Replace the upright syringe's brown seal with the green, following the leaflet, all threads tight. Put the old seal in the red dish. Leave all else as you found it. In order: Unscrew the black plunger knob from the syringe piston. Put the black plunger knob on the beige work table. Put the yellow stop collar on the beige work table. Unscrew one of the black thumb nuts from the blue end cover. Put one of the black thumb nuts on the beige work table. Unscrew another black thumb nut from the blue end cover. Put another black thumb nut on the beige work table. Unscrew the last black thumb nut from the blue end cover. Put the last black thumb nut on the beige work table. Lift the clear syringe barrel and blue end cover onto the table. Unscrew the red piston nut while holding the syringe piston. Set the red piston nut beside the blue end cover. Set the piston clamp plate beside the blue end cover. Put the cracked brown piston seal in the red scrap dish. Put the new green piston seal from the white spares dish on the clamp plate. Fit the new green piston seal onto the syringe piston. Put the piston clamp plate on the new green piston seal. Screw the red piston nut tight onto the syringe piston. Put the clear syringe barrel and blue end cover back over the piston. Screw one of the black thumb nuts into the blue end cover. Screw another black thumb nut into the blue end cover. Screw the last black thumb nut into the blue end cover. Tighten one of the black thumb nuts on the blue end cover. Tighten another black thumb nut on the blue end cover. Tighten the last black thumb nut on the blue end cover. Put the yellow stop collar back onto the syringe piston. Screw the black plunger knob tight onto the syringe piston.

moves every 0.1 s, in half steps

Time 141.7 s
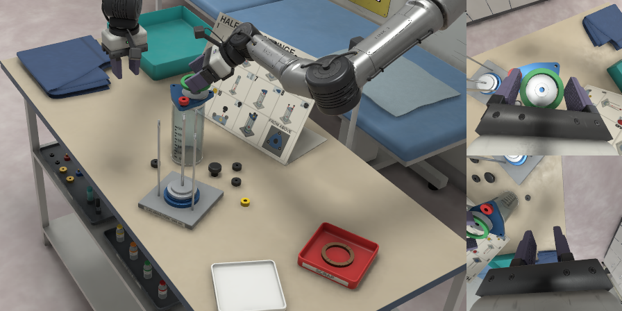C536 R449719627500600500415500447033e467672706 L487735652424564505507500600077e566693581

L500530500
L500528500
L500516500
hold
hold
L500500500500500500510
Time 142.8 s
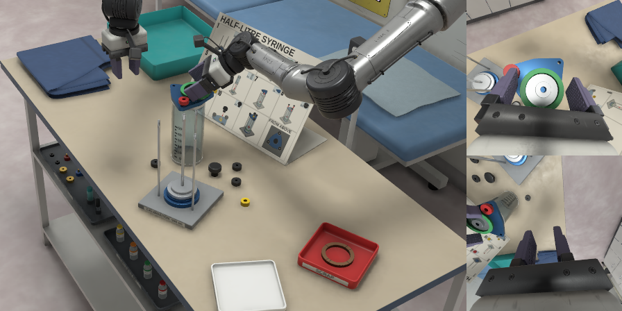C536 R449719627500600500415500447033e467672706 L487741652423564505507500600086e567696582

L500498500500500508500
L498494500501500520500
L500492500501500530500
L502494498504500538500
L504496498504500542500
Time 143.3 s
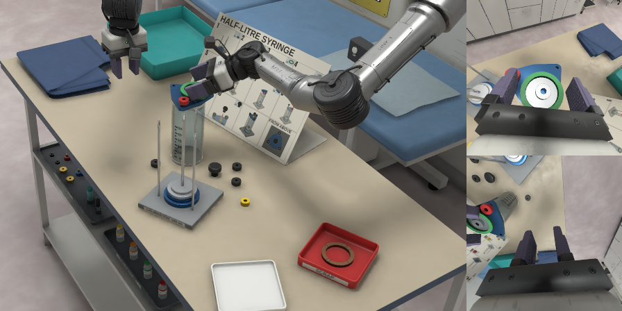C536 R449719627500600500415500447033e467672706 L487739651411545506507500600086e572702582

L506498500504500542500
L506498500502498540500
L506498500502500538500
L506500500503500532500
L504504498503500524500
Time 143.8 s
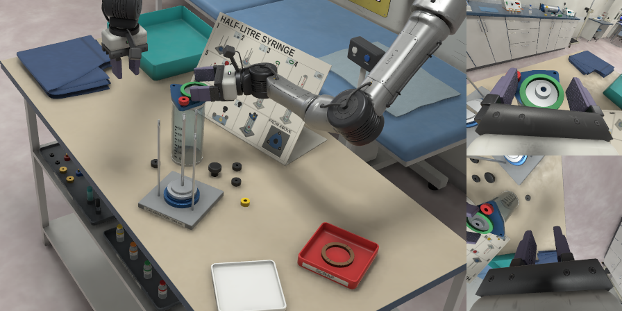C536 R449719627500600500415500447033e467672706 L488739652401516506507500600086e582714584

L502502500501500516480
hold
hold
hold
hold
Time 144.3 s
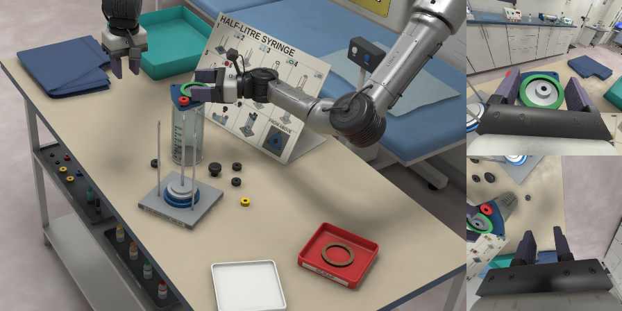C536 R449719627500600500415500447033e467672706 L489739651401509506507500600078e583717585

hold
hold
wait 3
L500474500
L500444498
L498420490500498500500
